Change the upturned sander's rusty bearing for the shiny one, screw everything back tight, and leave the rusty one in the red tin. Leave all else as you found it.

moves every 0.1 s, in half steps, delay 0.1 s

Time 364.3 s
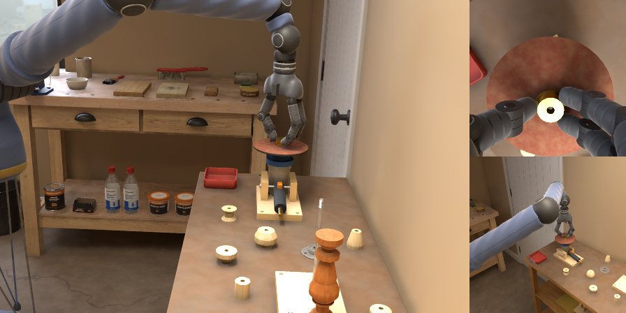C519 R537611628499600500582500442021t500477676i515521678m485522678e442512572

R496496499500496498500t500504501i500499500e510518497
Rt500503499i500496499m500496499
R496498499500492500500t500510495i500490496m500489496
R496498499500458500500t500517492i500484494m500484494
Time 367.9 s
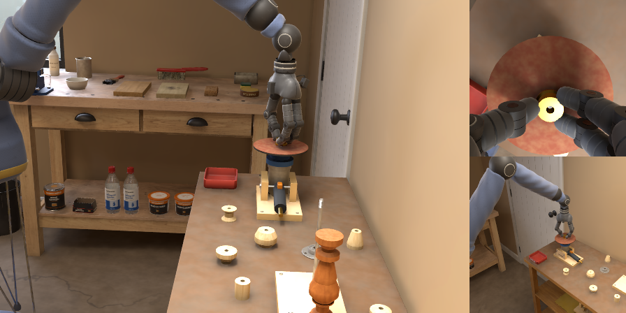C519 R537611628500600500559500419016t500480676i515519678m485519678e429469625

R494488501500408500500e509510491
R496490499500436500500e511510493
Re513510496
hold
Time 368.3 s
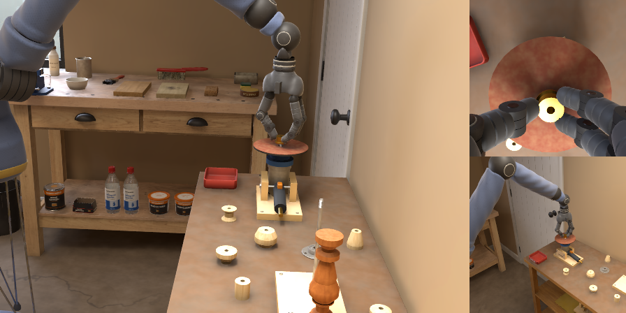C519 R537610628500600500592500462015t500481675i515519678m485519678e428468624

hold
R495472503500506498500e499504480
R494450511501512492500e483496461
R490446531503524480500e464488442
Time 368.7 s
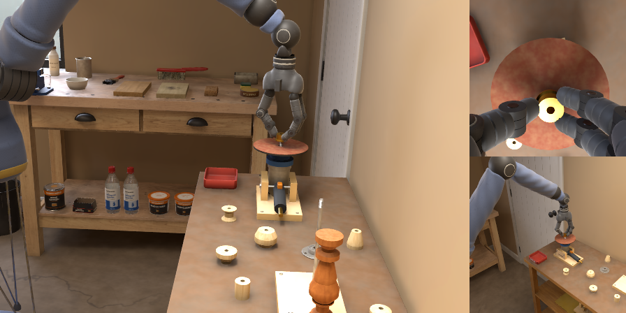C519 R537609628500600499592499460015t500481675i515518678m485519678e427468622

R485458552502538468500e459490434
R484474568509554463500e466500429
R485488577517568464500e486524409
R487502575524576473500e512540413
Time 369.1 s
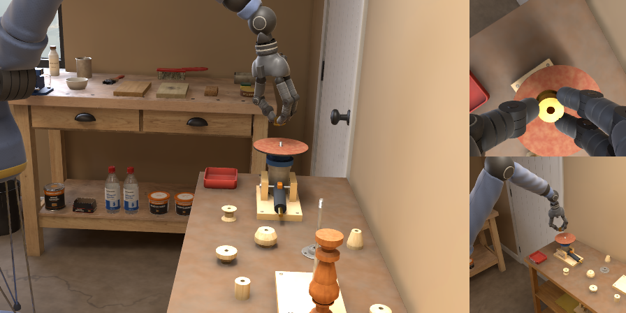C519 R535600640524597500571482432015t500481675i515518678m485519678e417465609

R490508569529580482500e526542441
R491514565531582492500e537540469
R489520563534584501500e547544482
R491530561533586513500
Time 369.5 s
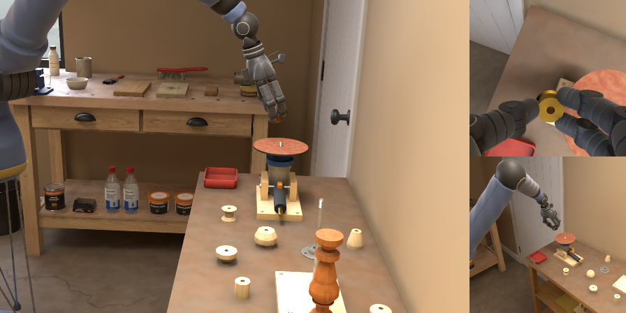C519 R534603655535594501518494402015t500481675i515518678m485519678e420472596

R494544560529586524500
R497556550522578533500
R499562536513564536500
R499570524505550533500
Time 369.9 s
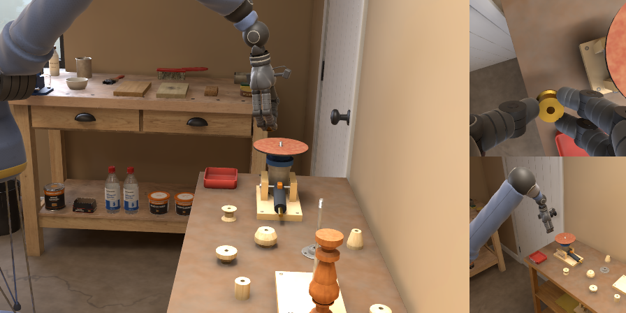C519 R533613666517598501458509410015t500481675i515518678m485519678e434482599

R498580514500536528500
R497588506499522518500
R498590502
R496584497
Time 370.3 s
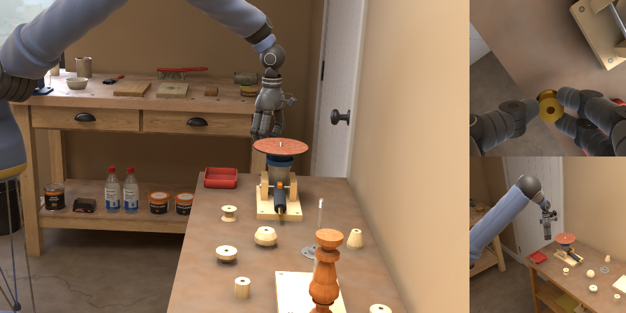C519 R533632669500600500437500423015t500481675i515518678m485519678e449494607

R496572499
R496560501
R496550501
R496538499
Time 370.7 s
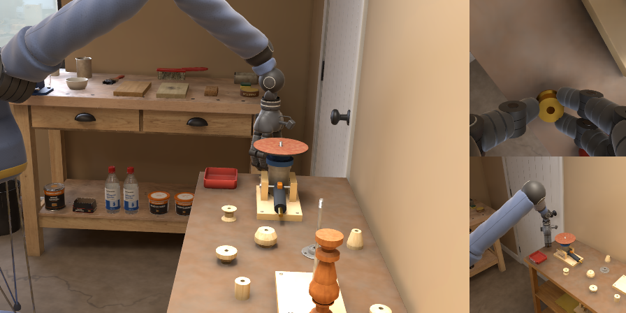C519 R532648669500600500437500422015t500481675i515518678m485519678e456503607

R496528497
R498514500
R498504500
hold
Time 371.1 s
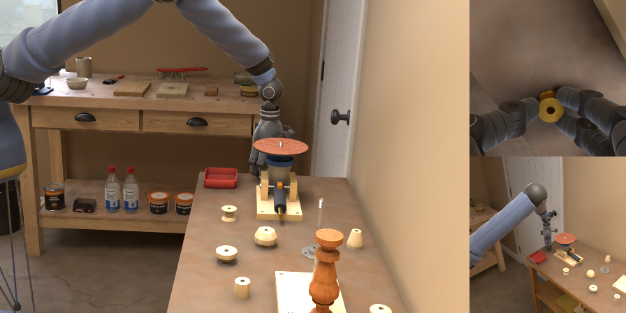C519 R532654669500600500437500422015t500481675i515519678m485519678e458507607

hold
Rt500509496i500492497m500492497
Rt500501500i500499500m500499500
Rt500499500i500502500m500502500
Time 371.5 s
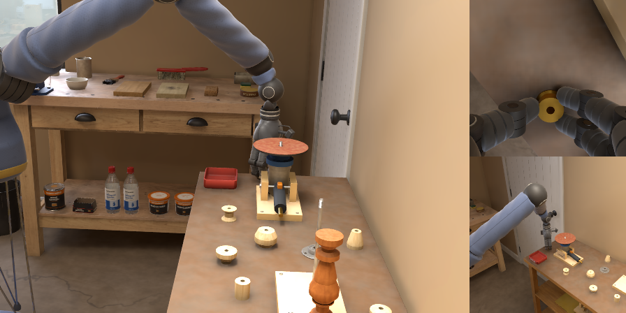C519 R532654669500600500437500422016t500480676i515519678m485519678e458507607

R498496500t500498500i500503500m500503500
Rt500497500i500504500m500504500
R496492499t500492500i500509500m500509500
R496478499t500483500i500517500m500517500
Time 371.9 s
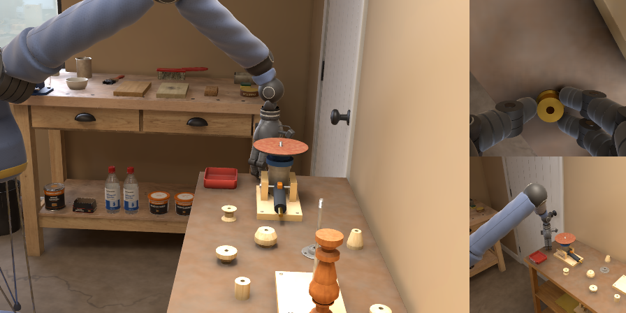C519 R533654669500600500437500422023t500477676i515522678m485522678e458507607

R496460499500502500500t500477500i500523500m500523500
R496440499501504496500t500473500i500526500m500526500
R496428499502508488500t500472501i500528500m500527500
R494426497503512480500t500472500i500528500m500528500
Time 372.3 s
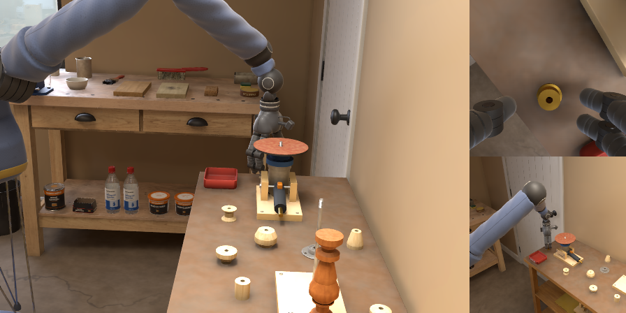C519 R532645669503600500435502424074t500451676i515547678m485547678e455504606

R493432493504516474500t500471500i500528500m500528500
R495438491506518471500t500472500i500525500m500526500
R495440489508520471500t500478499i500518500m500518500
R494440485510526471500t500489499i500514499m500514499
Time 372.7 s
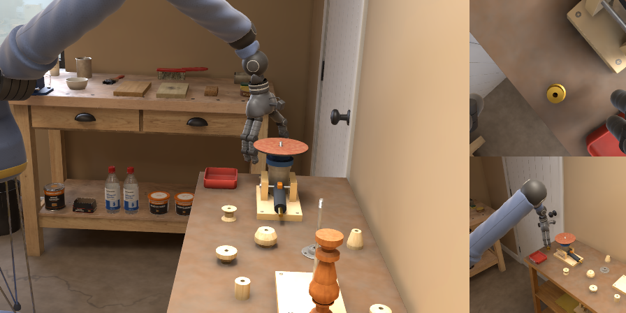C519 R532631668522597503429518432143t500415677i515581679m485581679e446498594

R495434479512532471500t500496499m500507499e457486448
R498428469515540476500t500499500
R500424460519548482500
R501430448519552493500
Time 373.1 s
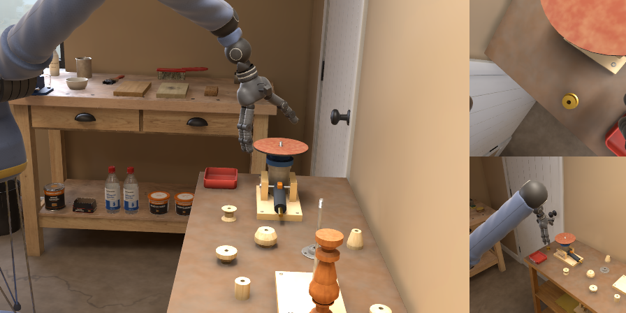C519 R533617662541591504419539456152t500408676i515591678m485590678e435494582

R505438436518554504500
R510450431516550516500
R510462429513544524500
R510476431508536529500
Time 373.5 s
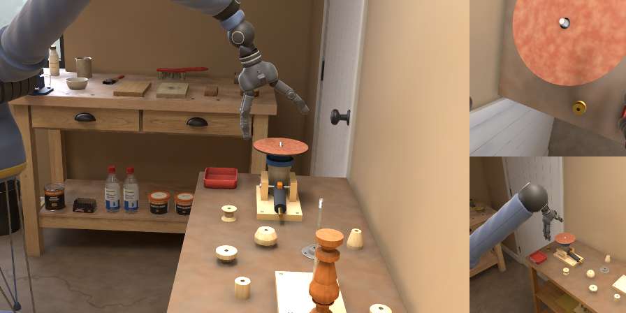C519 R534605648537593501407537495152t500408676i515591678m485591678e428493573

R509486437504528531500
R510496445502522529500
R507504450502516527500
R504512454503514525500
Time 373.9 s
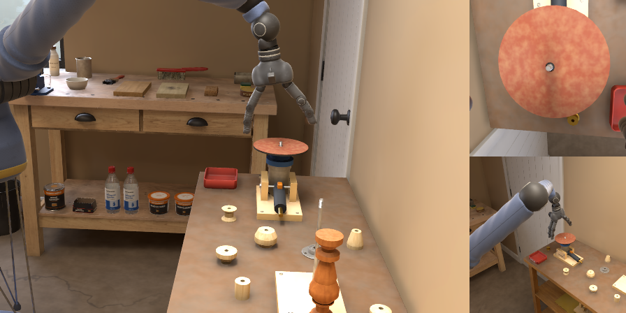C519 R536604635516599499403516515152t500408676i515591678m485591678e430493575

R504518460501512522500
R504528472500510516500
R500536484501506510500
R497536494499504506500
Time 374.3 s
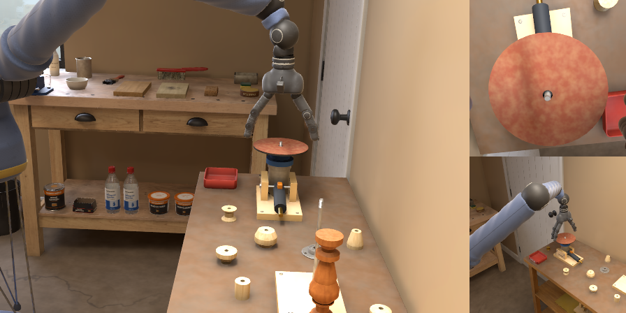C519 R537610628501600500403501524152t500408676i515591678m485591678e436496580

R496530497
R496522501
R496516499
R498506500
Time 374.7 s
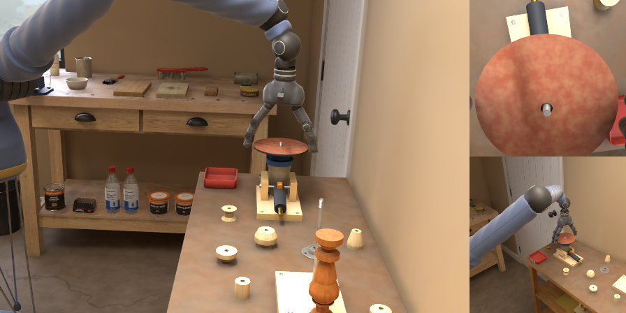C519 R537616627499600500403499525152t500408676i515591678m485591678e439500580

hold
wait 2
Rt500505500i500495500m500494500
hold
Rt500505500i500495500m500495500
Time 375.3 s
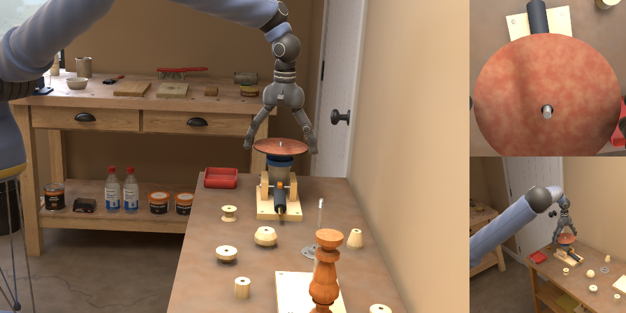C519 R537617627500600500403500525152t500409677i515590678m485589678e439500580

Rt500504500i500496500m500495500
Rt500504500i500495500m500495500
Rt500501500m500499500
Ri500501500m500499500
Rt500507503i500497502m500495502
Rt500514504i500492503m500489503
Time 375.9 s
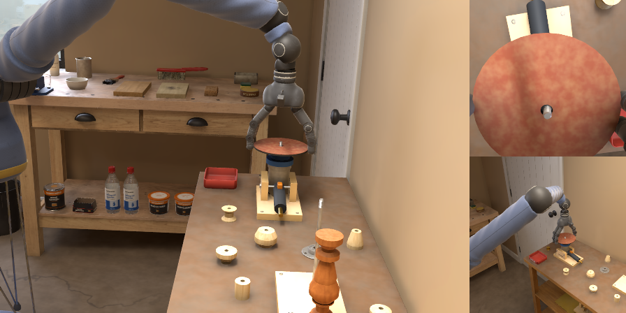C519 R537617627500600500403500525147t500413676i515583678m485583678e439500580

Rt500517504i500487503m500486503
R496484499
R496460499i500487502m500486503
R501432504501502496500t500516504
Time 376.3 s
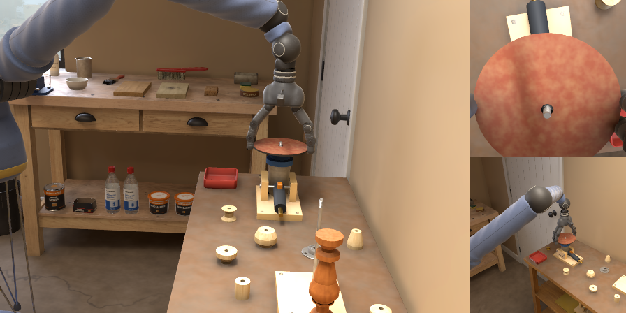C519 R537616627500600500403500525143t500416677i515582679m485582678e439500580

R507414511499506490500i500488503
R517420521499510480500
R531448535500514470500
R543474542503518464500
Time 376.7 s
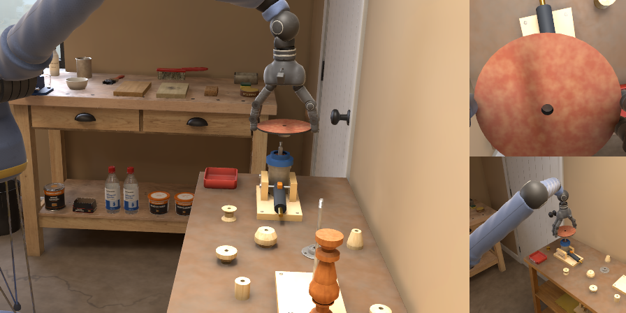C519 R540601630508600499404507529143t500416677i515582678m485582678e434494580

R546490545506520460500
R548502547508526461500e510532475
R549514551514532460500e521542479
R555528556523540465500
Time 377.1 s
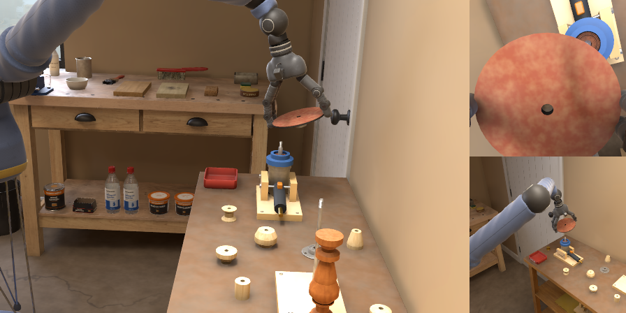C519 R551599639534594498416531544143t500416677i515582679m485582678e434497576

R558546559532548472500
R557558552532550484500e568594503
R547562543528544500500e570588518
R536560533525538512500
